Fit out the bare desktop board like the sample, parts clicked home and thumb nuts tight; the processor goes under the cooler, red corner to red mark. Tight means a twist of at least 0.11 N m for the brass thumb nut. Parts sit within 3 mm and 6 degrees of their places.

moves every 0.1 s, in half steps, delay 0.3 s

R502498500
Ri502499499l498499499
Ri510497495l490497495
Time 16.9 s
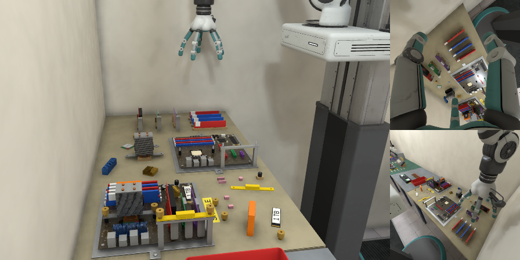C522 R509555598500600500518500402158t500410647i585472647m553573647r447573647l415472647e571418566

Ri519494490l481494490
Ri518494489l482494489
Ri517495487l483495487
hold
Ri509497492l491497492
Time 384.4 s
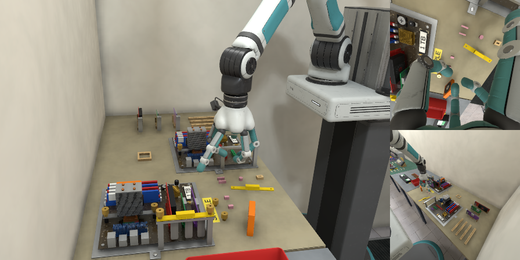C522 R527599446500600501591501460026t500479632i612463629m512517633r488517632l388463629e583481509

R527522415498484500500
R518530441498490500500
R509538474498494500500
R504530494
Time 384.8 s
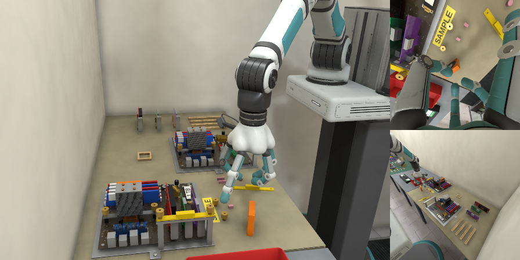C522 R534602422500600501597500477026t500479632i612463629m512517633r488517632l388463629e583493497

R502512500
hold
hold
hold
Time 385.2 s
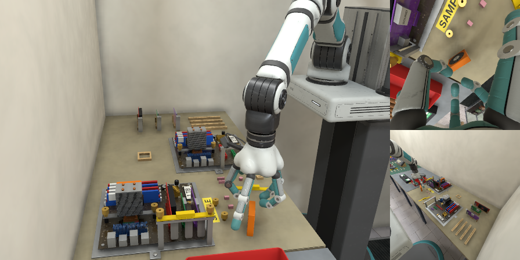C522 R536609416500600500598500481026t500479632i612463629m512517633r488517632l388463629e582498493

hold
R502502510
R503510516500498500500
R501514516
R501516514
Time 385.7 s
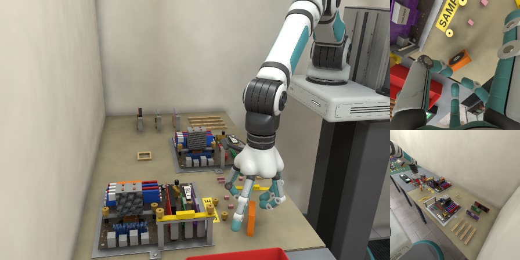C522 R536609416500600500598500481026t500479632i612463629m512517633r488517632l388463629e582498493

R500516512
R502518510
R502516506
R500510502
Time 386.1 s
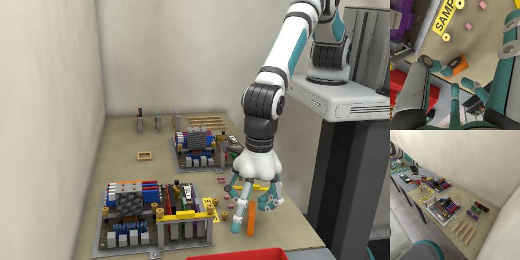C522 R536613419500600500598500482026t500479632i612463629m512517633r488517632l388463629e582498494

R500504502
Rt500501500m499499500r501499500
Rt500505500m497496500r503496500
hold
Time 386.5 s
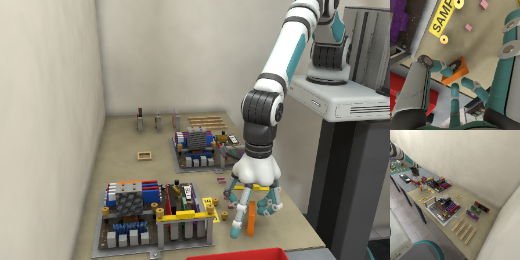C522 R536616419500600500598500482026t500479632i612463629m512517633r488517632l388463629e581499493

Rt500504500m497496500r503496500
Rt500504500m497496500r503496500
Rt500500501m497496500r503496500
Rt500501499m499499499r500499499
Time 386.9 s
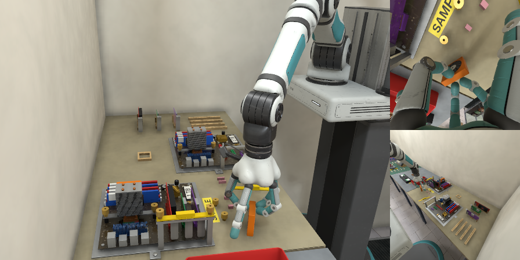C522 R536616419500600500598500482016t500484632i612463629m509513633r491514633l388463629e581499493

Rt500504496i497501503m498497496r501497496l503501503
Rt500508494i495502504m497495495r503495495l506502505
Rt500508494i494502505m497493494r503494495l506502505
Ri494502505m497493495l506502505
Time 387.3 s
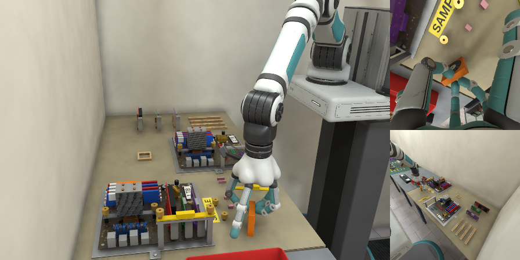C522 R536616419500600500598500482014t500485632i612463630m508512633r492512633l388463630e581499493

Ri494502505l506502505
Ri494502504l506502505
Ri494502504l506502504
Ri494502504l506502504
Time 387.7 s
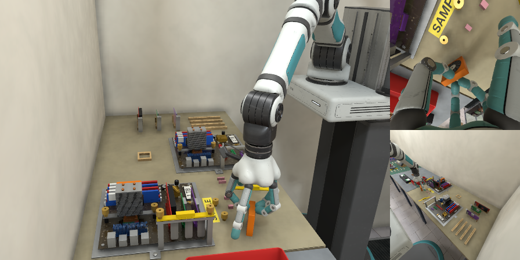C522 R536616419500600500598500482013t500485632i605466636m508512633r492512632l395466636e581499493

Ri493502504l506502504
Ri493502504l506502504
R502494502i494502504
R502476502i495502503l502501501
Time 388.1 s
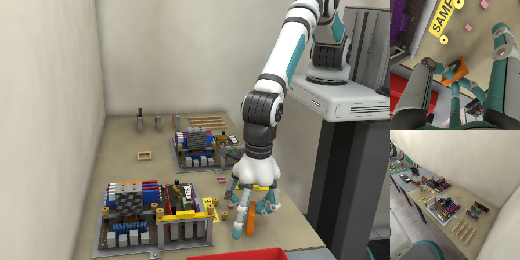C522 R536616419500600500598500482013t500485632i597468641m508512633r492512632l403468641e581499493

R502454502
R502422504
R500398508i498501501m498492494r502493495l501500500
R499384514
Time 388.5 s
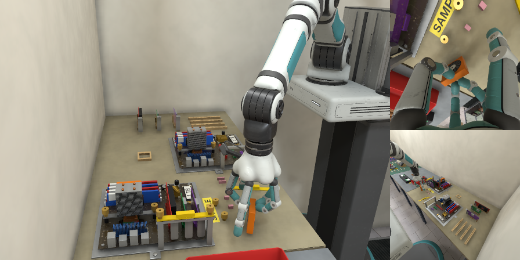C522 R536612419500600500598500482013t500485632i591471644m508512633r492512632l407470644e582497494

R497386520l502501501
R491406530502502500500m498492495l503501501
R488430541502510500500
R486462553500536500500
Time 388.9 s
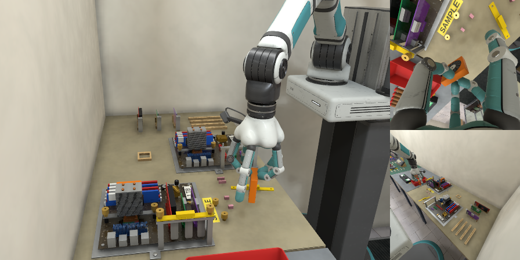C522 R535588422500600500598500482013t500485632i589471645m508512632r492512632l408470644e586486502

R482484561500564500500
R480496565500584500500
R482498563502594500500
R484498559502598500500
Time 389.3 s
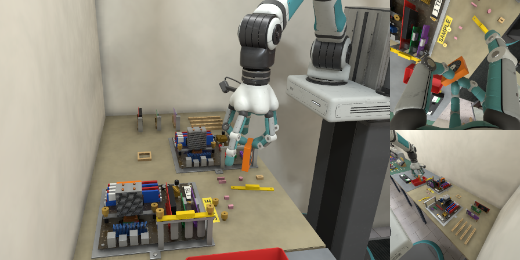C522 R532579432500600500590500456013t500485632i589471645m508512633r492512632l411471645e587478510

R484498555502600502500
R486498553500598502500
R486498551500598502500
R486496549502598502500
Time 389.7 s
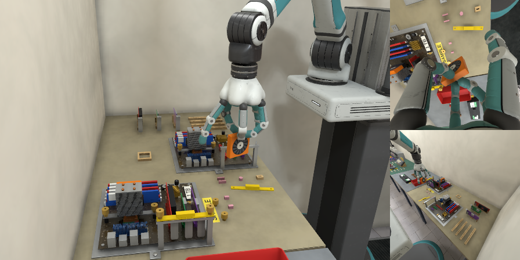C522 R527579445500600501536501407013t500485632i589471645m508512633r492512632l411471645e587474516

R486496549502598500500t500507495m499491494
R488498547500598502500
R488498547500600502500
R488496547500600502500r501493496
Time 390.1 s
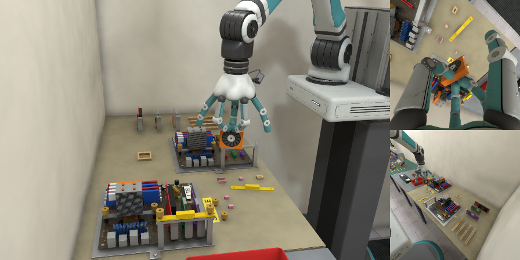C522 R524578456500600502463501407013t500485632i589471645m508512633r492512632l411471645e588471522

R486498547500598502500
R486498547502598502500
R488498548502598502500
R488498548500598504500
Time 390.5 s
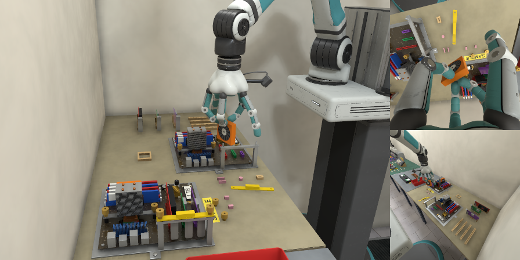C522 R521579466500600502409500459013t500485632i589471645m508512633r492512632l411471645e588469526

R486498551500598504500
R484496553500600502500
R484496555500600502500
R482498561500598504500
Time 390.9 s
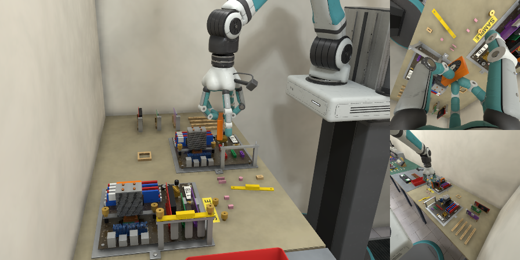C522 R518579476499600503405498533013t500485632i589471645m508512633r492512632l411471645e588467531

R481498567500596504500
R477498581500584504500
R472498595500566502500t500508495m500491494r500492496
R468496607500536502500
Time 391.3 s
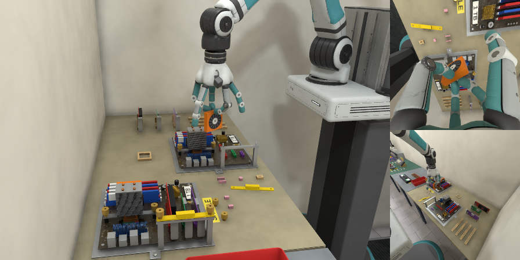C522 R513579489500600503454497589013t500485632i589471645m508512633r492512632l411471645e588466536

R466498611
R470506597502502500500
R477516579502500500500
R484540555
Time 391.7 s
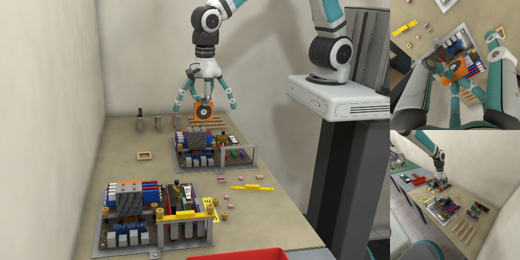C522 R506579512499600503483497599013t500485632i589471645m508512632r492512632l411471645e588464544

R491562532
R497568514
R500562506
R504550504
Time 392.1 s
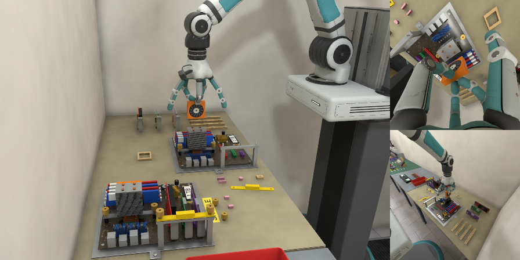C522 R502587524500600503484497599013t500485633i589471645m508512632r492512632l411471645e582466546

R504538502
R502520502
hold
hold
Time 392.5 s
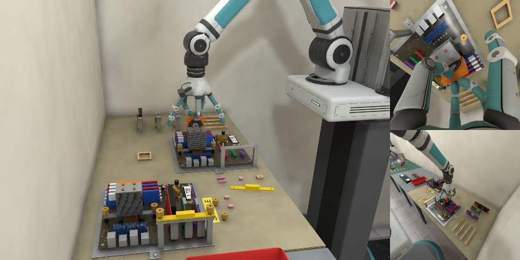C522 R502599525500600504484496599013t500485633i589471645m508512632r492512632l411471645e576470544

hold
hold
R504498498488502504500m501491495r499492496
R506500496480502511500
R506500500486500511500
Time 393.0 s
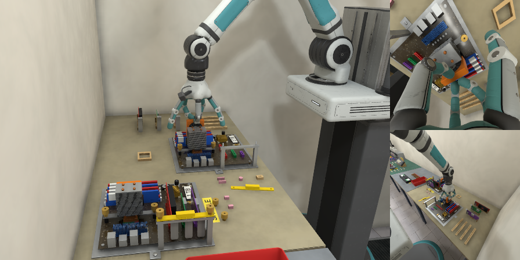C522 R502600525499600504483496599013t500485633i589471645m508512632r492512632l411471645e576470544

R504502500494500506500
R502508500
R502508502498500500500
R502504504t500509492m499493495r502494495
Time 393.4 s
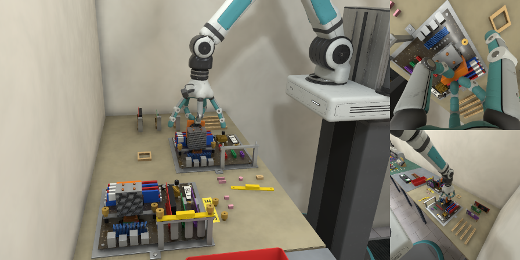C522 R503601524493600494484505599014t500484633i589471645m510511633r490511633l411471645e578468546

R502502504
R506502502
R508500502
R506498504
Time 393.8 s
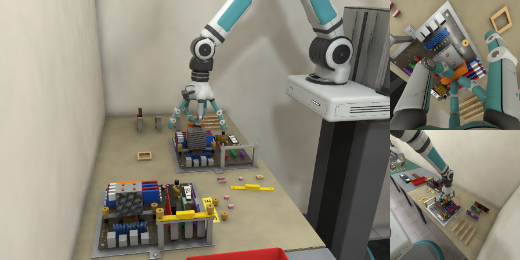C522 R503602524493600493484506599014t500484633i589471645m510511632r490511632l411471645e578469546

R504500504
R502504502
R500506500504500496500t500510493m498494497
R494506500508500490500
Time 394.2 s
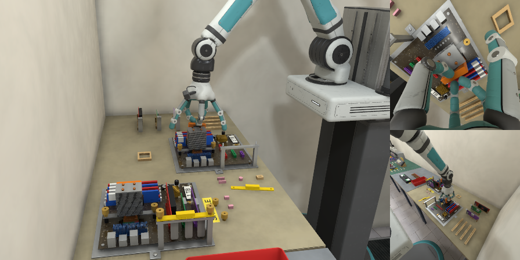C522 R504603524493600493484505599014t500484633i589471645m510511632r491511632l411471645e578468546

R490506498509500486500
R494502498508500490500
hold
hold
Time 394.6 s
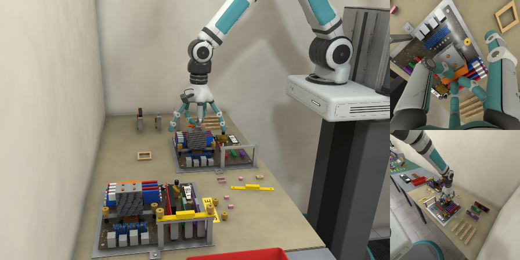C522 R502604524500600498484502599014t500484633i589471645m509511633r491511632l411471645e574471544

R502490502
R502480502
R500474504
R502476504
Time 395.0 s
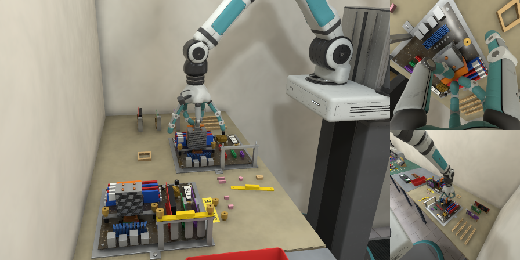C522 R502603523501600500485501599014t500484633i589471645m509511633r491511632l411471645e574472544

hold
R502494502
Rt500510492r502494496
R500498502
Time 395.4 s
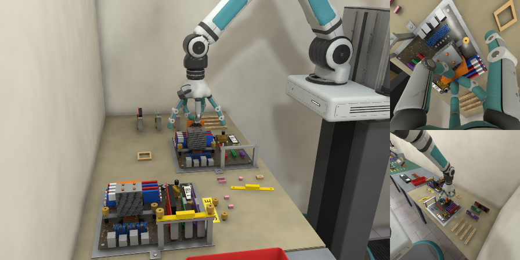C522 R502599524501600500485501599014t500484633i589471645m509511633r491511632l411471645e576470545

hold
hold
hold
hold
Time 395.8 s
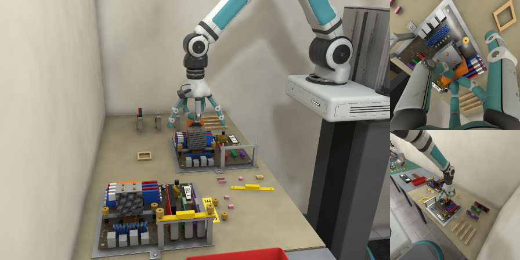C522 R502599524501600500485501599014t500485633i589471645m509511633r491512632l411471645e576470545

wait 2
R504500504496500506500
R506500504494500512500
R506500504494500510500
R504502502496500506500
R502508502m497494496r502495497
R500508502
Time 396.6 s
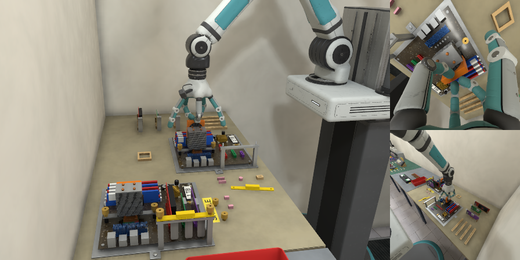C522 R503600524496600497484502599014t500485633i589471645m509511633r491512632l411471645e578468546

R502506502
hold
R506498504
R508496504
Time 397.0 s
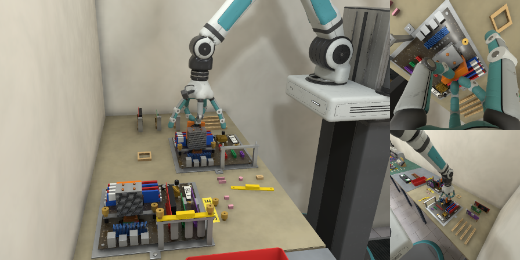C522 R503601524494600496484503599014t500485633i589471645m509512633r491512633l411471645e578469546

R506498502
R504500502
R502504502
R500506502502500498500
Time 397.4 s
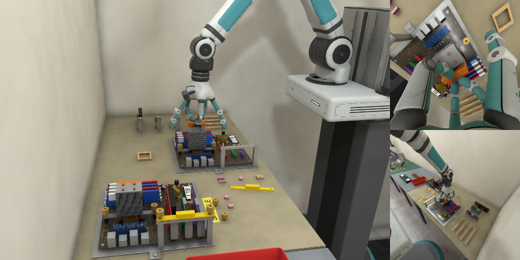C522 R504601524494600496484503599014t500485633i589471645m509512633r491512633l411471645e578468546

R494506498506502490500
R490506496509502486500
R492502498508500490500
hold
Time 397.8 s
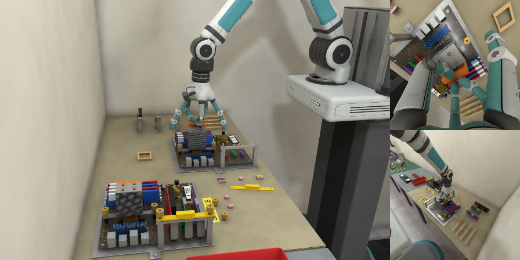C522 R503603524496600497485502599014t500485632i589471645m508512633r491512633l411471645e576470545

hold
hold
Rt500507494m499494496r502495497
Rt500502498m500498499r501498499
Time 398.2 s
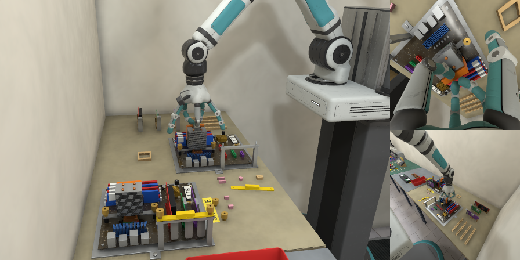C522 R502603523502600502485499599014t500485632i589471645m508512633r492512633l411471645e573472543

Rt500499500m500501500r499500500
Rr499501500
Rt500499500m501501500
Rt500497500i508497496m503503500r498503500l492497496
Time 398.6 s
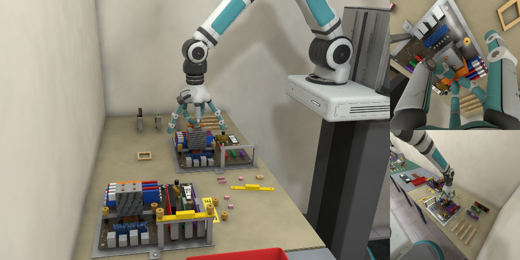C522 R502603523502600502485499599014t500485632i589471645m508512633r492512633l411471645e573472543

Rt500497500i515495492l485495491
Ri518494488l484495490
Ri514495490l486496490
Ri508497493l491497493
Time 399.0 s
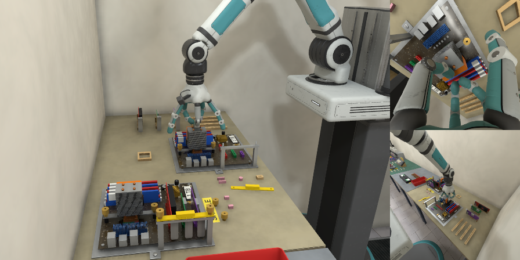C522 R502603523502600502485499599018t500483632i593470643m510514633r490514633l406469643e573472543

Ri506498494l494498495
Ri504499496l496499497
Rm500500499
hold
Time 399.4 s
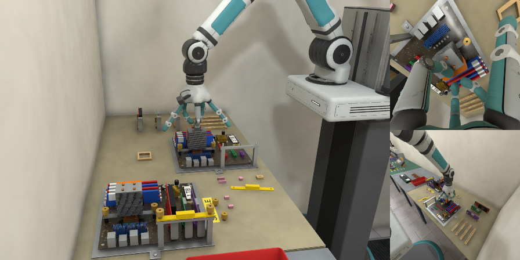C522 R502603523502600502485499599021t500482632i610464632m511516633r489515633l390464632e573472543

R502488502
R502478502
R502482502
hold
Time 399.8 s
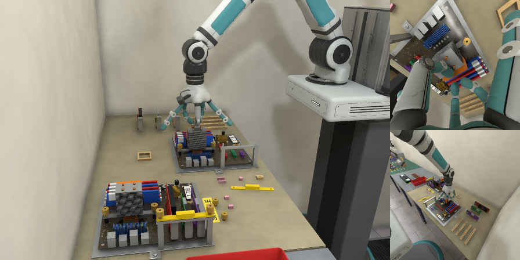C522 R502603523502600502485499599021t500482632i612464629m511515632r489515633l388464630e574472544

hold
hold
Rt500499501m500500501
Rt500491507m505507507r495507506
Rt500473514m518524516r482524515
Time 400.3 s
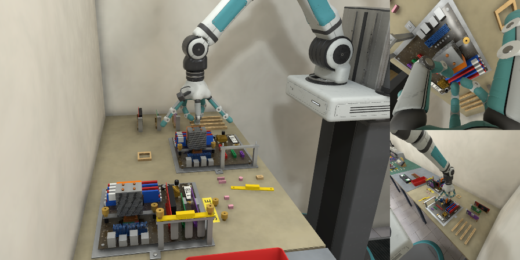C522 R502601523502600502485499599021t500482632i612464629m511516632r489515633l388464630e575471544

Rt500449515m532544515r468544515
Rt500446508m533545507r467545507
Rt500454501r477531499
R502504502t500474496m513518496r487518496
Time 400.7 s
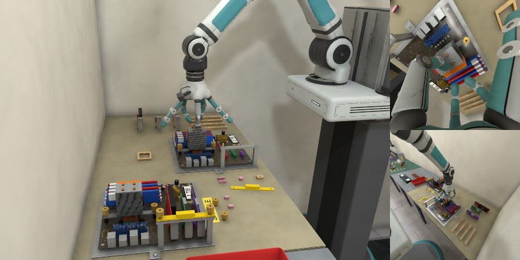C522 R502600523502600502485499599075t500458646i612464629m528539649r472538648l388464630e575471544

hold
hold
Rt500505500m500500499r501499499
Rt500514500m497496500r503495500
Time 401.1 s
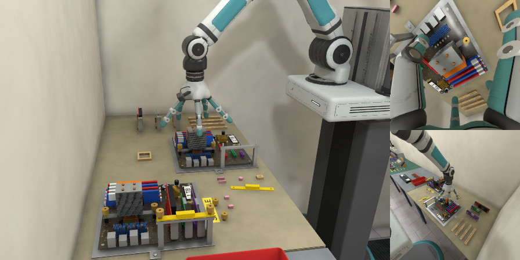C522 R502600523502600502485499599158t500411647i612464629m552572647r448571647l388464630e575471544

Rt500515500m495493500r505493500
Rm494492500r506492500
Rt500504500m494492500r506492500
Rt500503500m494492500r506492500
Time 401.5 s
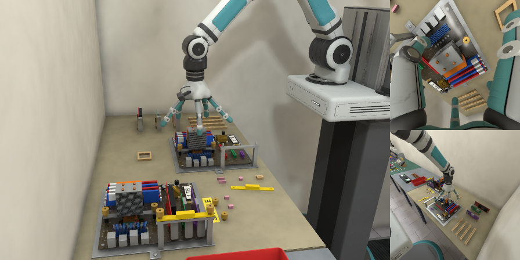C522 R502600523502600502485499599146t500424647i612464629m549568647r451567647l388464630e575471544

Rt500503500m494492500r506492500
Rt500504500m494491500r506491500
Rt500506500m494491500r507491500
Rt500507500m494491500r507491500
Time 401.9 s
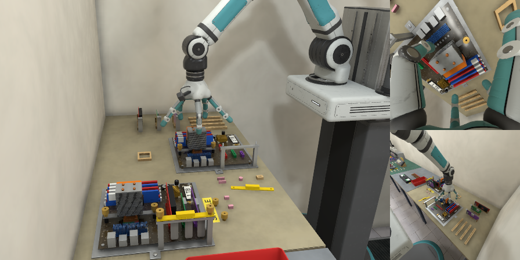C522 R502600524502600502485499599125t500429647i612464629m542558647r459557647l388464630e575471544

Rt500507500m494491500r507491500
Rt500507500m493491500r507491500
Rt500507500m493491500r507490500
Rt500508500m493491500r507490500
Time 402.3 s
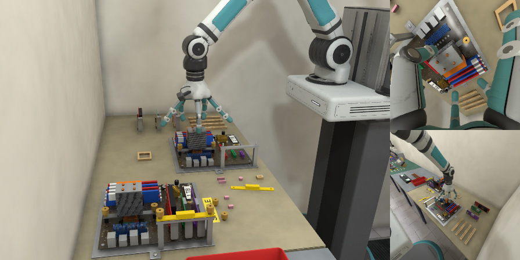C522 R502600524502600502485499599102t500437647i612464629m534547647r467546647l388464630e575471544

Rt500508500m493491500r507490500
Rt500509500m493491500r507490500
Rt500511500m493490500r507491500
Rt500511500m493490500r507491500
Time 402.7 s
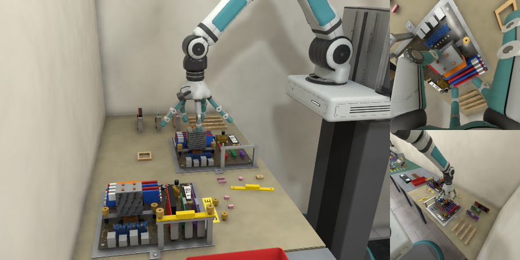C522 R502600523502600502485499599078t500446647i612464629m526536647r475534647l388464630e575471544

Rt500500499m493490499r507491499
Rt500499499m493491499r503495499
Rt500499499m496495499r503495499
Rm497496500r502496500
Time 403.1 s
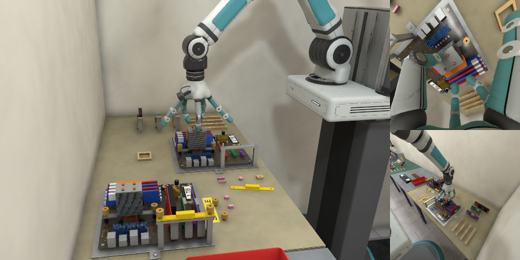C522 R502600523502600501485499599055t500452647i612464629m518525647r483523647l388464630e575471544

hold
Rt500504499i499500501m499498499r500499499
Rt500509498i496501504m497495497r502497497l502500502
Rt500514497i494502505m495493495r505494496l505501504
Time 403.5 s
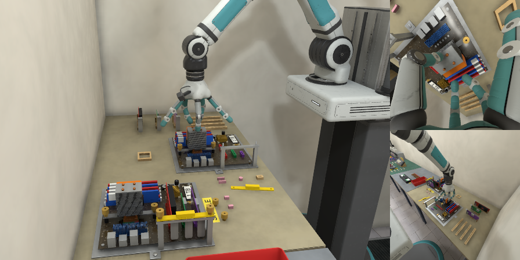C522 R502600524502600501485499599048t500450647i612464629m513519647r486518646l388464630e575471544

Rt500514497i494502505m495493496l508502506
Ri494502505r503496498l506502505
Ri494502505m499498499l506502505
Rt500512497i494502504l506502504
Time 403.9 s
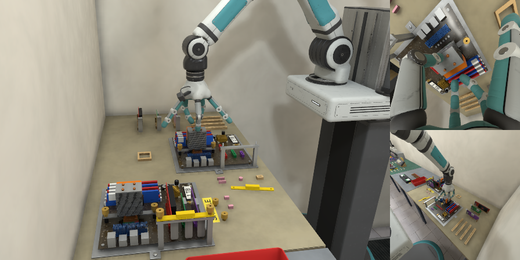C522 R502600523502600501485499599037t500453646i607465634m509512642r490514643l393465634e575471544

Ri494502504l506502504
Ri494502504m500501500
Ri493502504l505502503
Rl505502503
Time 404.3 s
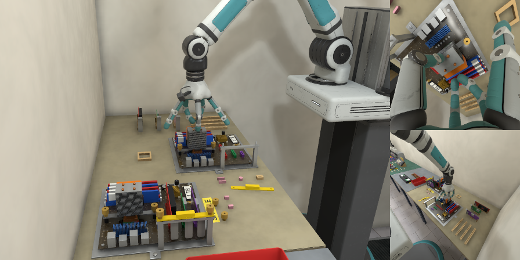C522 R502600523502600501485499599034t500453646i600468639m508510642r491512642l401468640e575471544

hold
Ri496501502l503501502
Ri496501502l503501501
hold
